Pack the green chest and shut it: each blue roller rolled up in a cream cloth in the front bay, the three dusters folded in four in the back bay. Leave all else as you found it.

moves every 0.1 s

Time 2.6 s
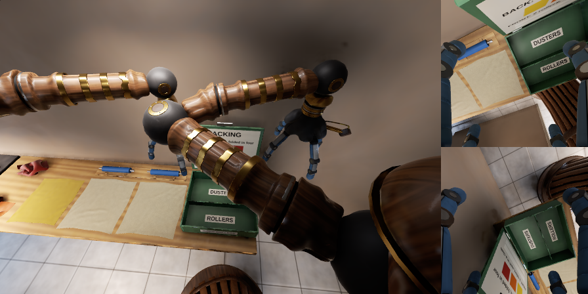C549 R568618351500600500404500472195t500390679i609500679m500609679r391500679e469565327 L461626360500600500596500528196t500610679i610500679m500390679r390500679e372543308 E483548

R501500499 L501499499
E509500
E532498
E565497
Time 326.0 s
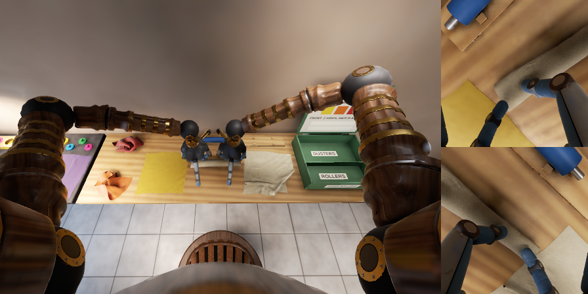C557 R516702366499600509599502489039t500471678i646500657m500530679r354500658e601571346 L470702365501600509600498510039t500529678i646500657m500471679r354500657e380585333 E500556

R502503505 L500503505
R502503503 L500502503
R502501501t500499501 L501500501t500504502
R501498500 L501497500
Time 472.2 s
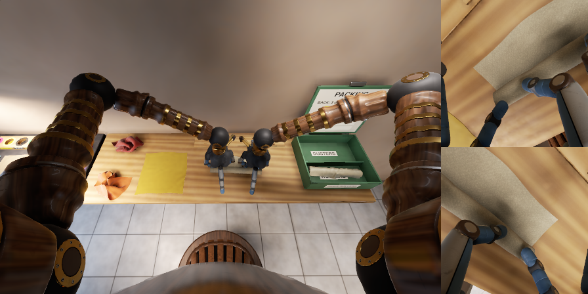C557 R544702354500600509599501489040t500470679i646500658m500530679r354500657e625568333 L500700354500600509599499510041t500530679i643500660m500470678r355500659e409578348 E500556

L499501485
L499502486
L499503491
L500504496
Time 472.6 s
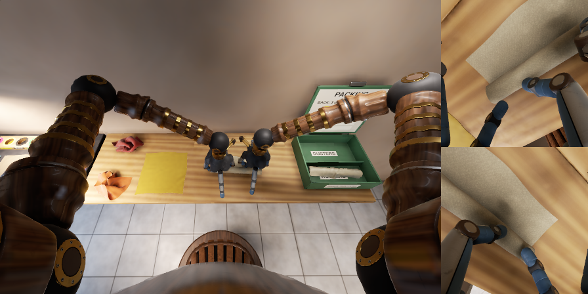C557 R544702354500600509599501489041t500470679i646500658m500530679r354500657e625568333 L499701349500600510599499510041t500530679i643500660m500470678r355500659e409579348 E500556

L500505499
Rt500496501 L499505499
hold
R499500498
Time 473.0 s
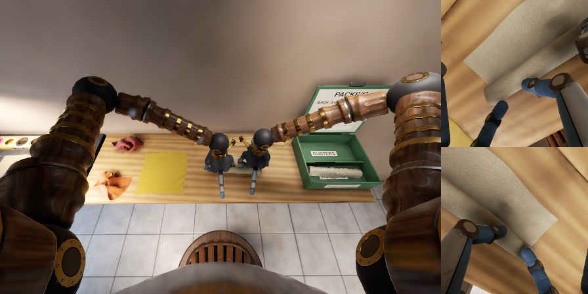C557 R544702354500600509599501489041t500469679i646500658m500530679r354500657e625568333 L500702349500600510599499510040t500529679i643500660m500470678r355500659e409580348 E500556

R499495498
R499491498
R499492493t500502500
R499497488t500504499
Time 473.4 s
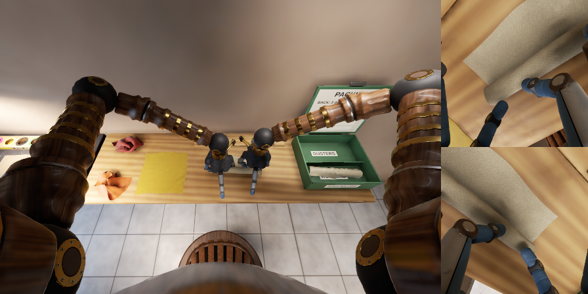C557 R543700352500600508599501489043t500467680i646500658m500530679r354500657e625566333 L500702349500600510599499510040t500529679i643500660m500470678r355500659e409580348 E500556

R499500486
R499502486
R499504491
R500505496
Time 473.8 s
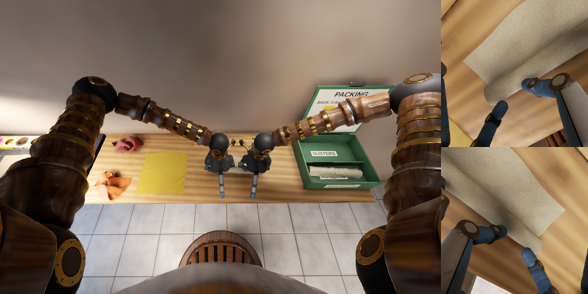C557 R543701348500600508599501489040t500470679i646500658m500530679r354500657e626568332 L500702349500600510599499510040t500529679i643500660m500470678r355500659e409580348 E500556

R499505499
R499504499
hold
R500501500
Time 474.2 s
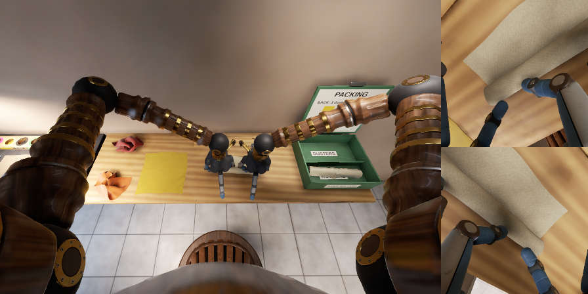C557 R543702348500600508599501489039t500471678i646500658m500530679r354500657e626570332 L500702349500600510599499510040t500529679i643500660m500470678r355500659e409580348 E500556

R500501503 L498501503
R500500506 L498500506
R501500509t500498501 L498500509
R500500510 L499500510t500501500
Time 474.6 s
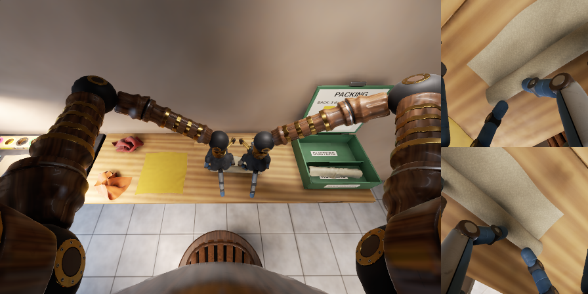C557 R543702351500600508599501489039t500471678i646500658m500530679r354500657e626569332 L500702352500600510599499510040t500530679i643500660m500470678r355500659e409580348 E500556

R500500510 L499500510
R500500509t500497501 L498501510
R500501509 L498501509
R499501508 L498501509
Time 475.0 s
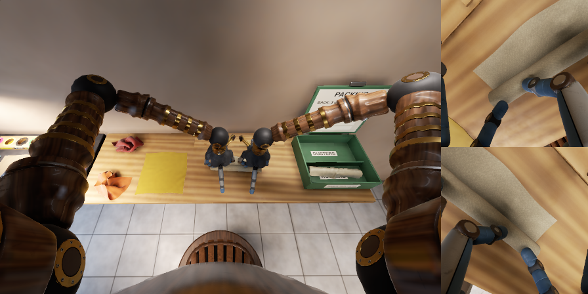C557 R543702355500600508599501489039t500471678i646500658m500530679r354500657e625568333 L500702356500600509599499510041t500531679i643500660m500470678r355500659e409579348 E500556

R499501508t500497502 L498501508t500500501
R499501508 L498502508
R499501507 L499502507
R499502506t500496502 L498502506t500499500
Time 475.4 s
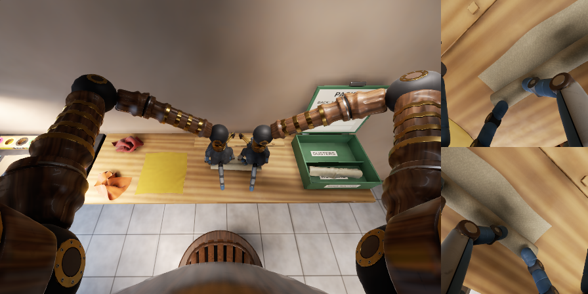C557 R544702359500600508599501489039t500471679i646500658m500530679r354500657e624568334 L500702360500600509599499510041t500531679i643500660m500470678r355500659e410579348 E500556

R499502504 L498502505
R499502502 L498502503
hold
R499501499 L499500499
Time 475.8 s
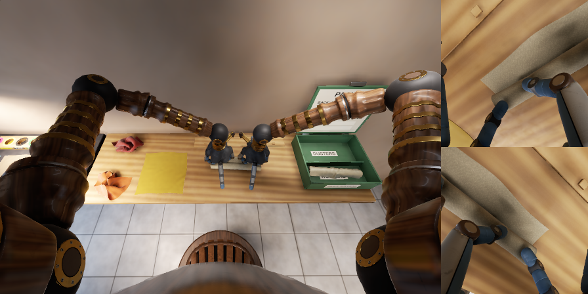C557 R544702360500600508599501488040t500470679i646500658m500530679r354500657e623568334 L500702361500600509599499510041t500531679i643500660m500470678r355500659e410579348 E500556

Lt500498499
hold
L499499499
L499494499
L499490498
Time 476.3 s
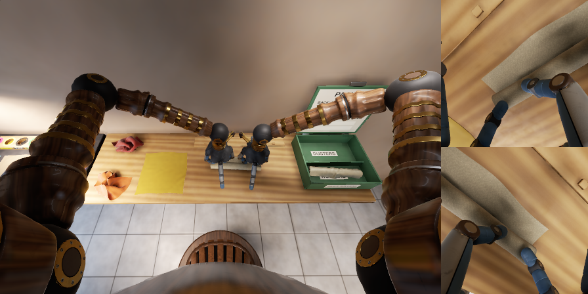C557 R544702360500600508599501488040t500470679i646500658m500530679r354500657e623568334 L500701361500600510599499510039t500529678i643500660m500470678r355500659e410578348 E500556

L499492493t500501500
L500498488
L500501485
L500502485
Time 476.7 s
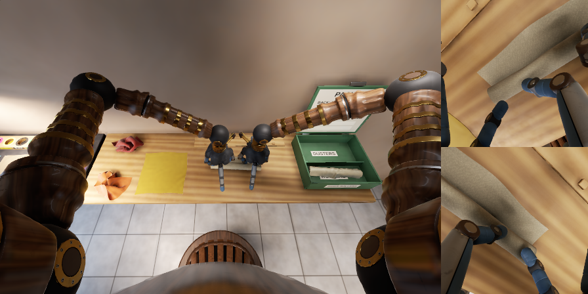C557 R544702360500600508599501488040t500470679i646500658m500530679r354500657e623568334 L500700357500600510599499510040t500530679i643500660m500470678r355500659e410577348 E500556

Rt500496501 L499503491
L499505496
L499505499
Rt500497501 L499504500
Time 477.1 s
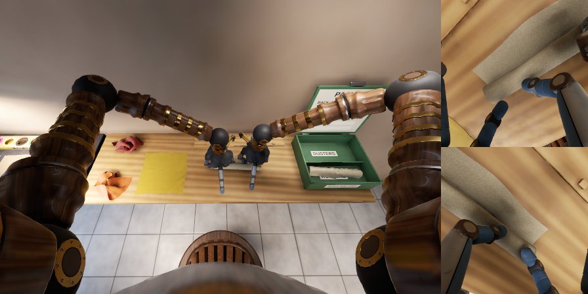C557 R544703360500600508599501488041t500470679i646500658m500530679r354500657e623568334 L500702355500600509599499510040t500529678i643500660m500470678r355500659e410579348 E500556

hold
R498499498 L499501499
R498494499t500498501 Lt500501501
R498490498
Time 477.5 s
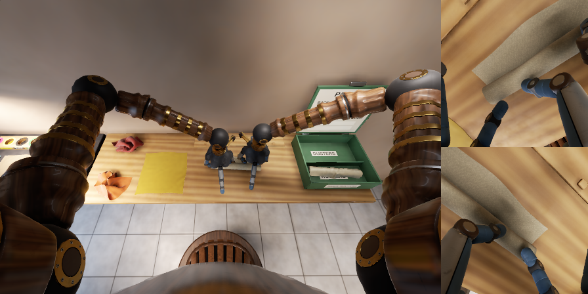C557 R543701360500600508599501489043t500468680i646500658m500530679r354500657e623567334 L500702355500600509599499510039t500529678i643500660m500470678r355500659e410579348 E500556

R499492493t500501500
R500497487t500502499
R500501485t500503499 Lt500502501
R499502486 Lt500502502
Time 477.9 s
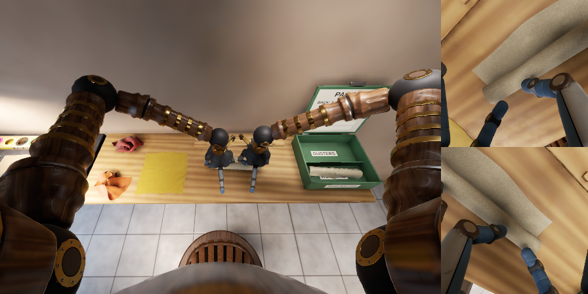C557 R543700355500600508599501489041t500470679i646500658m500530679r354500657e624566333 L500702355500600510599499510039t500529678i643500660m500470678r355500659e410579348 E500556

R499503491t500501500
R499505496
R499505499
R499504499 Lt500503501
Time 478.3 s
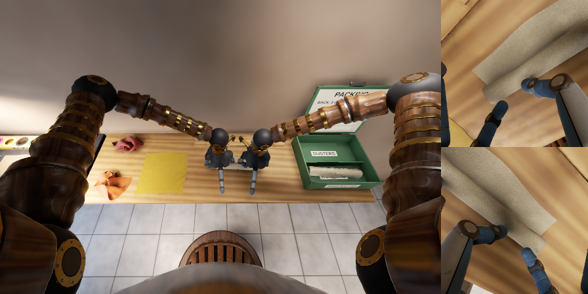C557 R543702354500600508599501489039t500471679i646500658m500530679r354500657e625568333 L500702355500600510599499510039t500529679i643500660m500470678r355500659e410579348 E500556

hold
R500502500 L499502500
R500501502 L499501503t500503501
R501500505t500498501 L499501506
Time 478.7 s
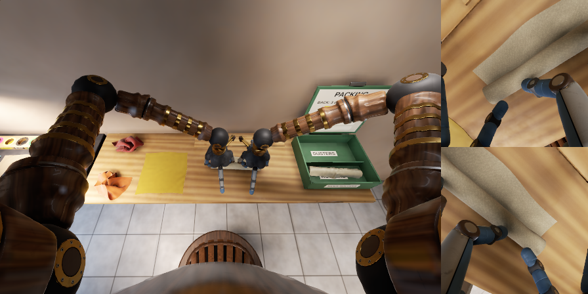C557 R543702354500600509599501489039t500471678i646500658m500530679r354500657e625569333 L500702356500600510599499510039t500529679i643500660m500470678r355500659e410579348 E500556

R500500509 L499500509t500503501
R500500511 L499500511
R500500510 L499501511
R500500509 L499501510
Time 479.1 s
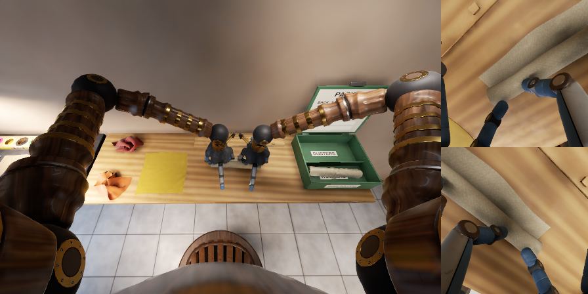C557 R543702359500600508599501489039t500471678i646500658m500530679r354500657e624568334 L500702360500600509599499510040t500530679i643500660m500470678r355500659e410579348 E500556

R500501509t500497501 L499501509
R499501508 L499501509
R499501507t500497502 L499501508
R499501507 L498502507
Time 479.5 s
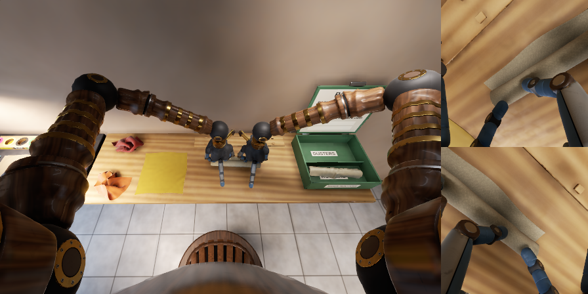C557 R543702363500600508599501489039t500472678i646500658m500530679r354500657e623567334 L500702364500600509599499510040t500530679i643500660m500470678r355500659e410578348 E500556

R500501507t500496502 L498502507
R500502506 L498502506
R499502504 L499502505t500501501
R499502502t500496502 L499502503
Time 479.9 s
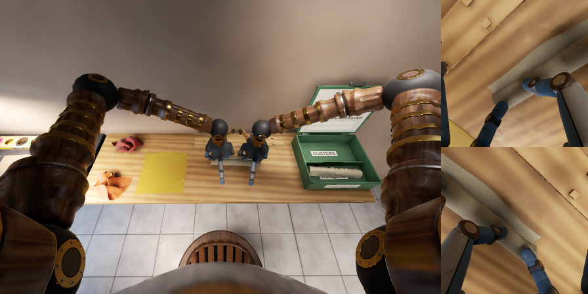C557 R544702365500600508599501489039t500471678i646500658m500530679r354500657e622567335 L500702367500600509599499510041t500531679i643500660m500470678r355500659e411578348 E500556

hold
R499501499t500495502
Lt500500501
Lt500499500
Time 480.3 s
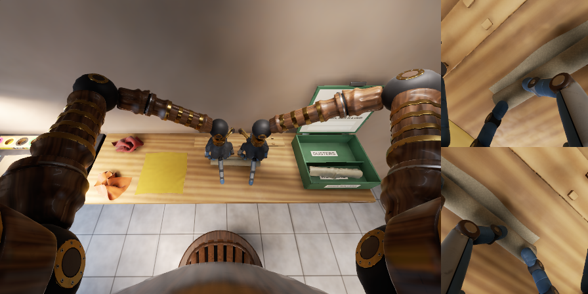C557 R544702366500600508599501489040t500470679i646500658m500530679r354500657e622567335 L500702368500600510599499510041t500531680i643500660m500470678r355500659e411578348 E500556

hold
hold
hold
L499500499
Lt500500499
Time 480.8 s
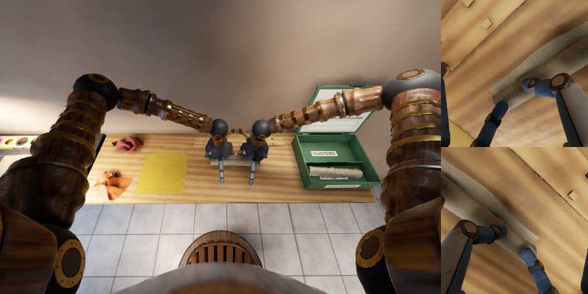C557 R544702366500600509599501489040t500470679i646500658m500530679r354500657e622567335 L500703367500600509599499510040t500530679i643500660m500470678r355500659e411578348 E500556

hold
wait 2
L499494499
L499489498t500499500
L499491493
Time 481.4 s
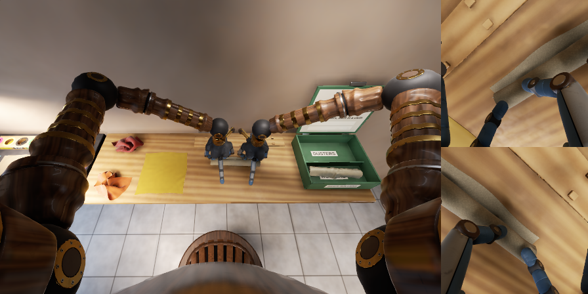C557 R544702366500600509599501489040t500470679i646500658m500530679r354500657e622567335 L499700367500600509599499510040t500530679i643500660m500470678r355500659e410577348 E500556

L500497487
L500501484
Rt500497501 L500502485
L499503491
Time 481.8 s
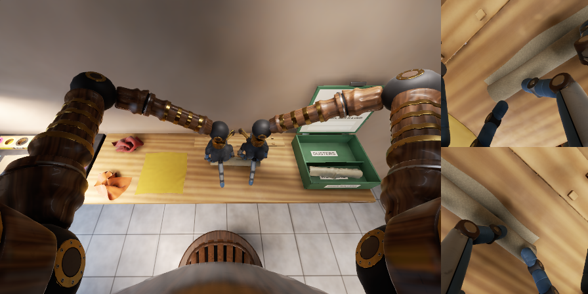C557 R544702366500600509599501489040t500470679i646500658m500530679r354500657e622567335 L500700362500600510599499510040t500529679i643500660m500470678r355500659e410577348 E500556

L499505496
L499505499
L499504499
L499502499
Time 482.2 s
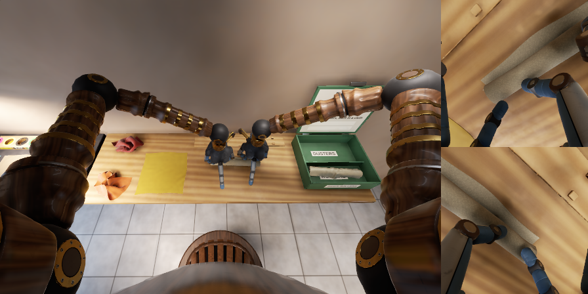C557 R544702366500600509599501489040t500470679i646500658m500530679r354500657e622568335 L500702361500600509599499510039t500529678i643500660m500470678r355500659e410579348 E500556

R499500498 L499501499
R499495498 Lt500501501
R499490497
R499492493t500501500 Lt500502501
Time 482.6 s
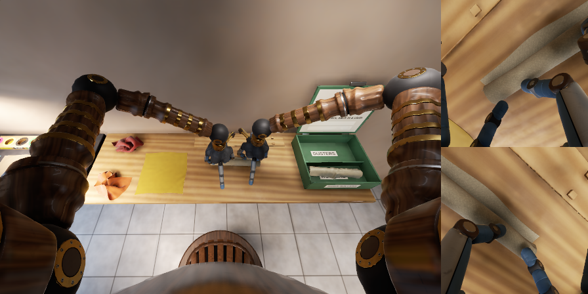C557 R543700365500600508599501489043t500467680i646500658m500530679r354500657e622566335 L500702361500600509599499510038t500528678i643500660m500470678r355500659e410579348 E500556

R499497488t500503499
R500501486e500500500 Lt500503501
R500502486
R500503491
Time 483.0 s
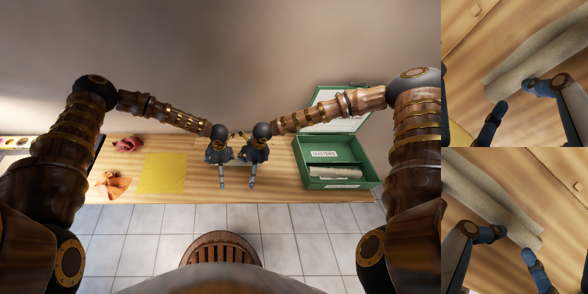C557 R543701360500600509599501489040t500470679i646500658m500530679r354500657e623566334 L500703361500600509599499510039t500529678i643500660m500470678r355500659e410579348 E500556

R499505496
R499505499
R499504499
Lt500503502
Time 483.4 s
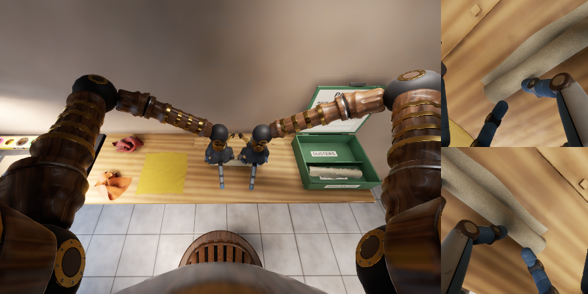C557 R543703359500600508599501489039t500471678i646500658m500530679r354500657e623568334 L500703361500600509599499510039t500529678i643500660m500470678r355500659e410579348 E500556

R500501500 L499501500
R500501502 L499501503
R500500505 L499500506
R500500508t500499501 L499500509
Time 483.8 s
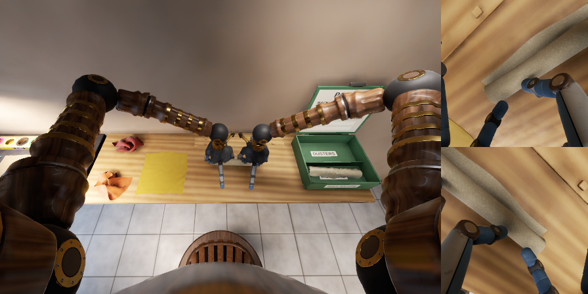C557 R543703361500600508599501489039t500471678i646500658m500530679r354500657e623568335 L500702362500600509599499510039t500529679i643500660m500470678r355500659e410579349 E500556

R500500511 L499500511t500504501
R500500510t500498501 L499500511
R500500509 L499501509
R500501509 L499501509
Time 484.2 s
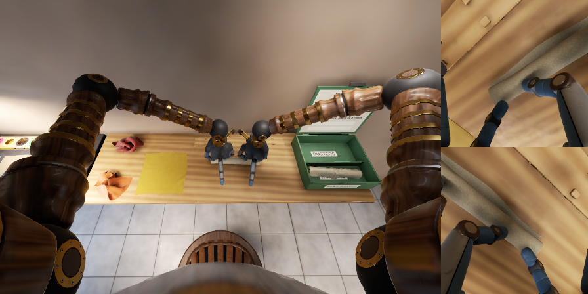C557 R543702365500600508599501489039t500471678i646500658m500530679r354500657e622567335 L500702367500600509599499510040t500530679i643500660m500470678r355500659e411578349 E500556

R500501509 L499501509t500503502
R500501508 L500501508
R500502507t500497502 L499502508
R500502507t500496502 L499502507
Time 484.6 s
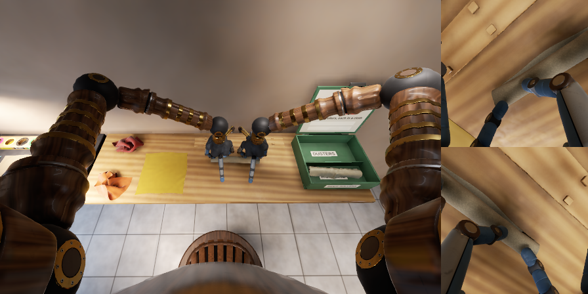C557 R543702369499600508599501489039t500472678i646500658m500530679r354500657e621567336 L500702371500600509599499510040t500530679i643500660m500470678r355500659e411578349 E500556

R500503506 L499503506
R499503505 L499503505t500502501
R499503502t500495502 L499503503
R499502500
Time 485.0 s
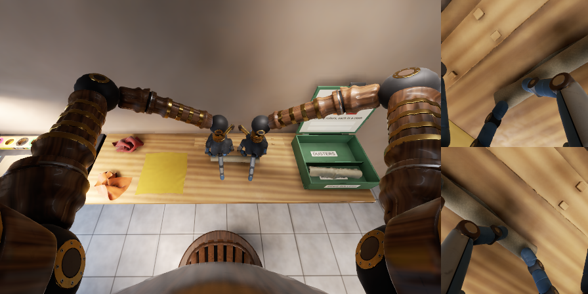C557 R544703372500600508599501489039t500472678i646500658m500530679r354500657e620567336 L500702373501600509599499510040t500530679i643500660m500470678r355500659e412578349 E500556

hold
R499502498t500495502 Lt500502501
hold
Rt500494502 L499501499
L499496499
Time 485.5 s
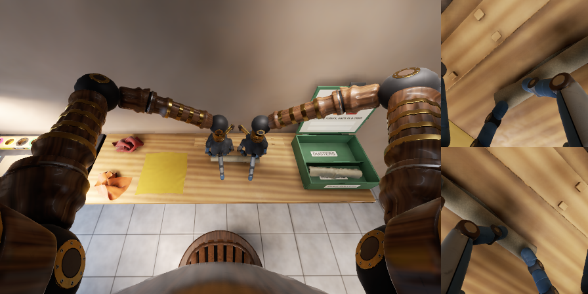C557 R544703372500600509599501489039t500471678i646500658m500530679r354500657e620567336 L500702373500600510599499510041t500531679i643500660m500470678r355500659e412578349 E500556

Rt500494503 L499491497t500501501
L499492493
Rt500494503 L499497488t500498499
L500500485
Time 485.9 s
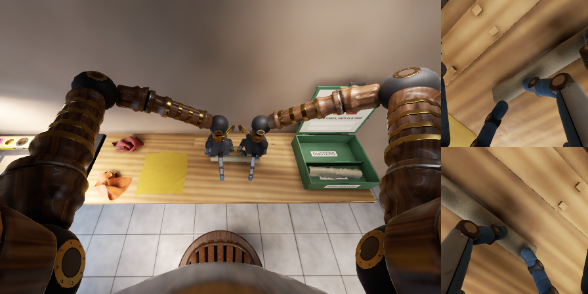C557 R544702372500600509599501488039t500471679i646500658m500530679r354500657e620567336 L500700370500600510599499510041t500531680i643500660m500470678r355500659e411577349 E500556

L500501486
Rt500494503 L499503491
L499505497
Rt500493503 L499505499
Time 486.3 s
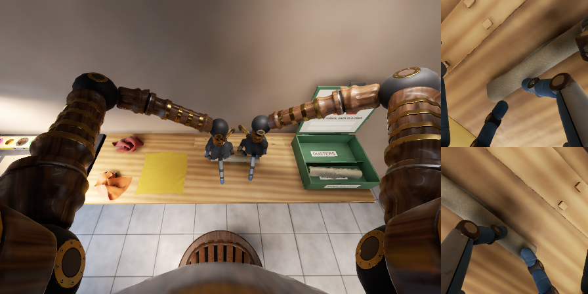C557 R544702372500600509599501488039t500471679i646500658m500530679r354500657e620567336 L500702367500600509599499510040t500530679i643500660m500470678r355500659e411578349 E500556

L499504499
L499502499
R499501498
R499497498
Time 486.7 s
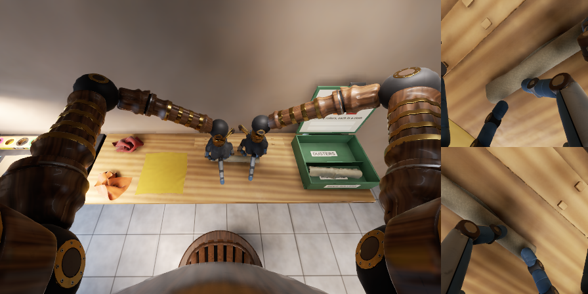C557 R544702372500600509599501488041t500469680i646500658m500530679r354500657e620567336 L500702367500600510599499510039t500529678i643500660m500470678r355500659e411578349 E500556

R498492497
R498493493t500497501
R499496488t500504498 Lt500501501
R500500486t500505498
